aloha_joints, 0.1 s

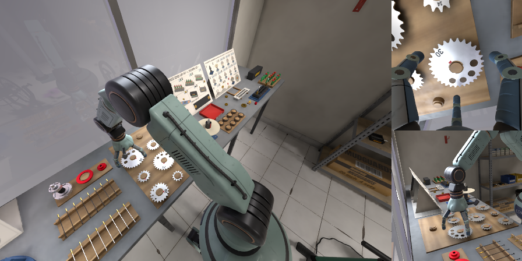R joints -7 37 89 -1 46 -29, 538 70 45, 0 0 -100, 80 60 0, 134, tips 0 -76 147, 65 37 147, -65 38 147. Torso joints 280. Base. Camera 22 149 673, 42 -52 -74, -77 -63 0
[-0.124, 0.651, 1.552, -0.019, 0.805, -0.506, 0.95, 0.000, -0.076, 0.147, 0.065, 0.037, 0.147, -0.065, 0.038, 0.147, 0.280, 0.000, 0.000, 0.000]

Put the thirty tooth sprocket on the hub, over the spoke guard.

[-0.122, 0.676, 1.559, -0.019, 0.774, -0.511, 0.95, 0.000, -0.076, 0.147, 0.065, 0.038, 0.147, -0.065, 0.038, 0.147, 0.280, 0.000, 0.000, 0.000]
